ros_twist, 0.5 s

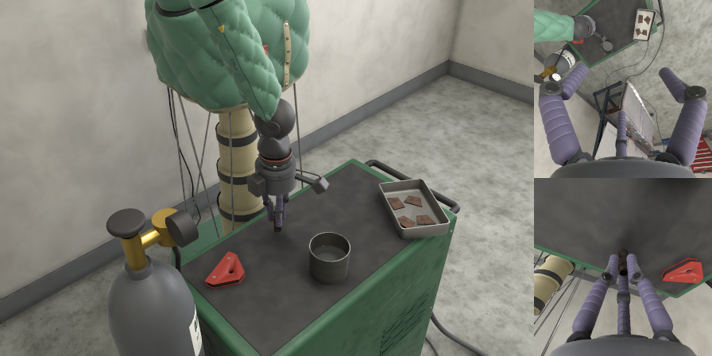R 444 -231 797, 0 0 -100, 87 -50 0, 15. L 564 -90 1343, 0 0 -100, 0 100 0, 102. Camera 1037 -742 1510, -61 50 -61, 66 75 -4

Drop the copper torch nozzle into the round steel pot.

right_twist: {linear: {x: 0.143, y: 0.003, z: 0.107}, angular: {x: 0.00, y: 0.00, z: 0.00}}
right_gripper: {position: 0.000}
left_twist: {linear: {x: 0.000, y: 0.000, z: 0.000}, angular: {x: 0.00, y: 0.00, z: 0.00}}
left_gripper: {position: 0.102}
